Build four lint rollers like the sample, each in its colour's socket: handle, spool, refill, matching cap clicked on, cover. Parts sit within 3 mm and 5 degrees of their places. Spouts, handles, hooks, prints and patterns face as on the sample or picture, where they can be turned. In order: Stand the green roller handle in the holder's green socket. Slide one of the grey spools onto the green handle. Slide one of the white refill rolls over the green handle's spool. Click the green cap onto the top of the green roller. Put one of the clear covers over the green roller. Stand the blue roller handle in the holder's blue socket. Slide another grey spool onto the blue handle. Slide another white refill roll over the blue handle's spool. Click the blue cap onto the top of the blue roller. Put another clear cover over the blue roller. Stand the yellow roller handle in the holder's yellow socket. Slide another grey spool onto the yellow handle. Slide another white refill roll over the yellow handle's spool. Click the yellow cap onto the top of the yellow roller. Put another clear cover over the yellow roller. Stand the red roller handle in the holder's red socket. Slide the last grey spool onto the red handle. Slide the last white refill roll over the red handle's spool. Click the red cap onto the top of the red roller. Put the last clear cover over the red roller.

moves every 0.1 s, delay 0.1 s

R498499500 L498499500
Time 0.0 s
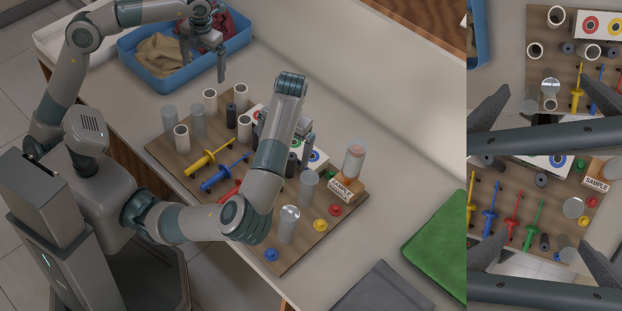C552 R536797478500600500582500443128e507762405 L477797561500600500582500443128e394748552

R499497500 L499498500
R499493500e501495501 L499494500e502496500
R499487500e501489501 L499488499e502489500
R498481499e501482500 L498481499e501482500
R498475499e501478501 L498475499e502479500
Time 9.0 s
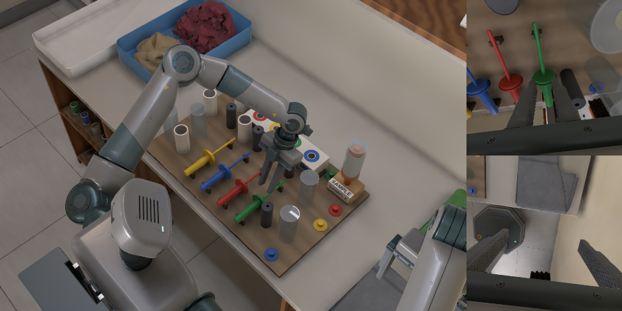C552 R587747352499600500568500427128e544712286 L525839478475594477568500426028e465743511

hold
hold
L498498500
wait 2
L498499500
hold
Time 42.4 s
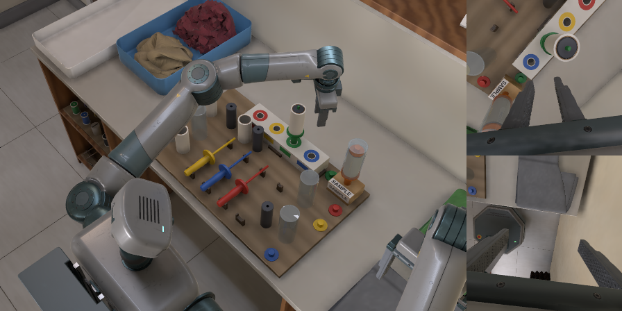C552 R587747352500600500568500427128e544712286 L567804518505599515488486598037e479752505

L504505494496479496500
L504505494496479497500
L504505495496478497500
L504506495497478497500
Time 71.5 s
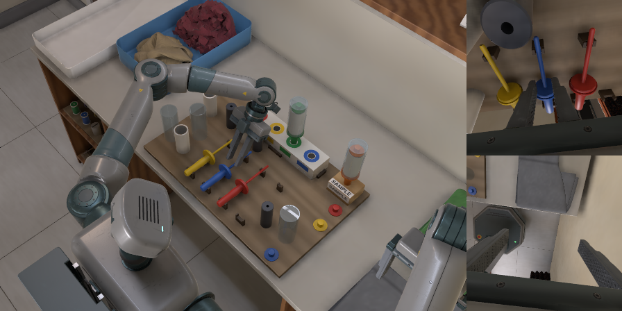C552 R587747352499600500568500427128e544712287 L500848509465588468568501427028e439778533

L499512500
L499506500
L499502500
hold
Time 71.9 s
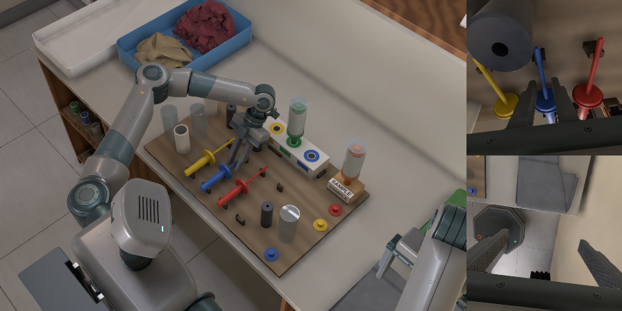C552 R587747352500600500568500427128e544712287 L500854509465588468568500427028e439782533

L499499500500500500472
hold
hold
hold
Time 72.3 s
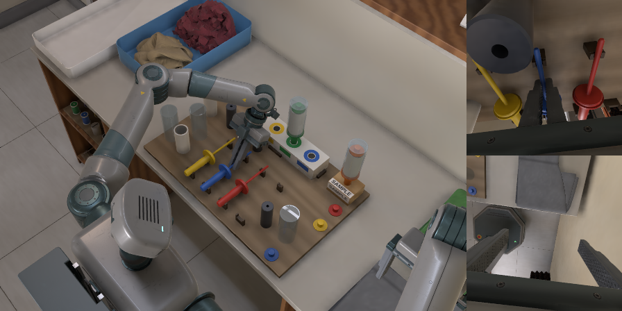C552 R587747352500600500568500427128e544712287 L500854509465588468568500427007e439782533

L499498500
L499492499
L499483499500499500500
L502469498501499498500e499482499
L507457497503499496500e498474498
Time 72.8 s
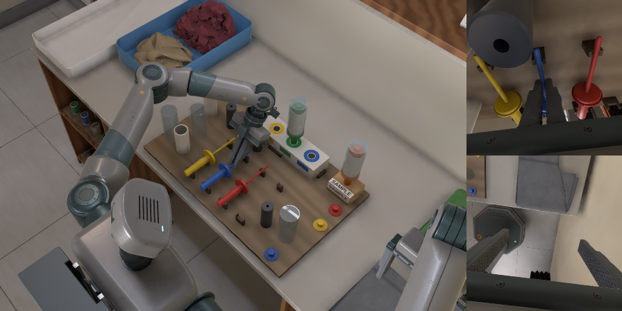C552 R587747352499600500568500427128e544712287 L500852509466588468568501427007e439781534

L514455495508500491500e498469497
L520460493512500487500e498469496
L523466491514500485500
L525469492515500484500
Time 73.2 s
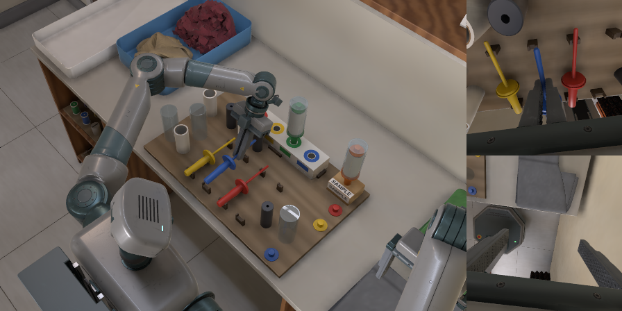C552 R587747352500600500568500427128e544712286 L505838508474594476569500428007e438770533

L526471493515501483500
L528472494515501482500
L529472496515500482500
L531472498515500483500
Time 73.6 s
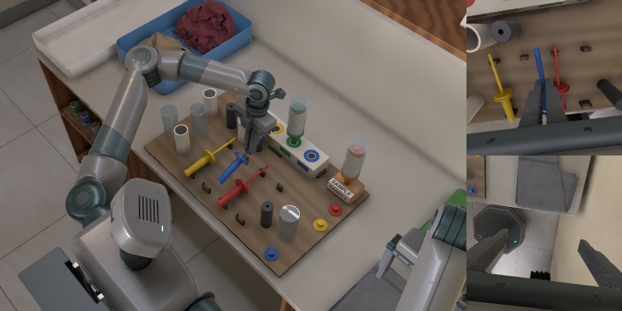C552 R587747352499600500568500427128e544712286 L515827505494600495568500427007e436761531

L532473501515500483500
L533474503516500483500
L533474505516500483500e506483492
L534474506516500482500e507484492
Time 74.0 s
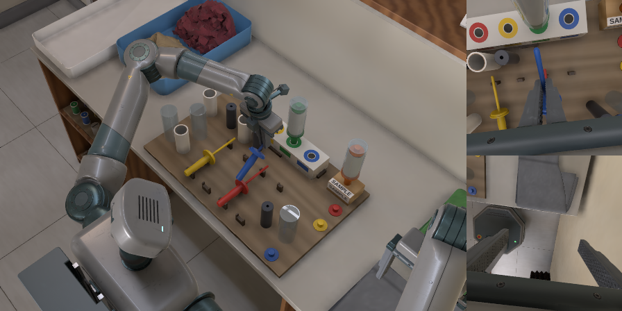C552 R587747352499600500568500427128e544712286 L527818506515598515569500427007e438755529

L535475508515501482500
L535475509515501483500
L535476510516500483500
L535476510516500483500
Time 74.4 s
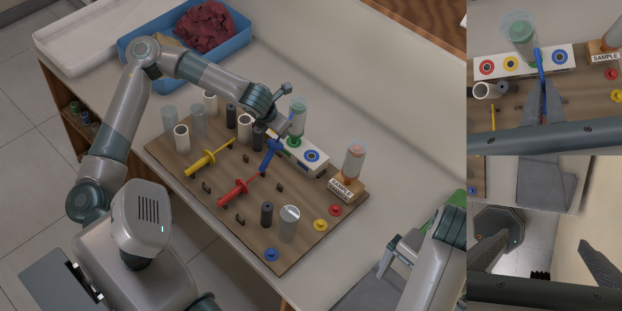C552 R587747352500600500568500427128e544712287 L540809508535588533568500427007e441750526

L535478510516500482500
L536480511516501482500
L537486512516500483500
L537493512515500483500
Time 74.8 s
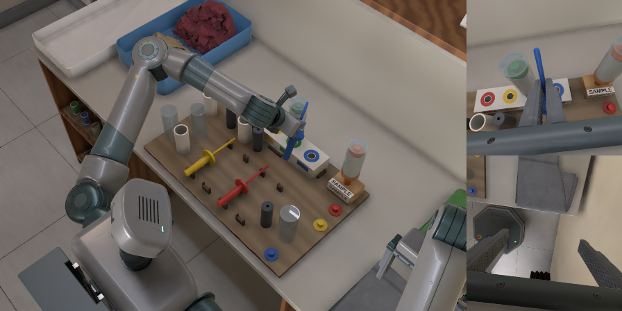C552 R587747352499600500568500427128e544712287 L553801512552570549568500427007e446749524

L531508509513500486500
L523521506510501489500
L512525503506501493500
L504520502
